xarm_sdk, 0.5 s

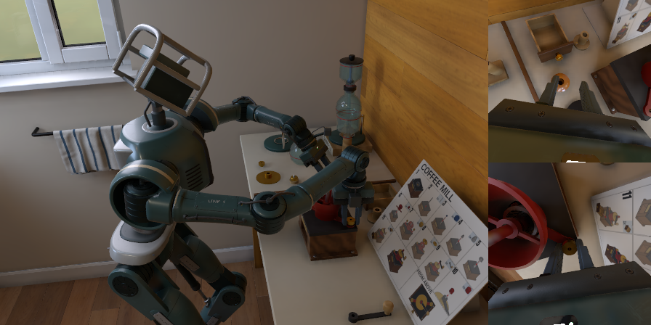R 572 -3 118, 0 0 -100, 99 14 0, 26. L 511 255 112, 59 -24 -77, -37 -93 1, 40. Base. Camera 485 -1078 933, -17 85 -50, 98 17 -6
right.set_servo_cartesian([571.5, -2.7, 117.6, 179.7, -0.1, 98.2])
right.set_gripper_position(200)
left.set_servo_cartesian([510.9, 254.9, 112.3, 179.4, -39.5, -21.2])
left.set_gripper_position(311)
base.move(0.0, 0.0, 0.0)

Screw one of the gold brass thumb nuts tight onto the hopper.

right.set_servo_cartesian([571.5, -2.7, 118.6, 179.9, -0.7, 52.0])
right.set_gripper_position(120)
left.set_servo_cartesian([510.9, 254.8, 112.6, 179.4, -39.6, -21.2])
base.move(-0.1, -0.2, 0.0)
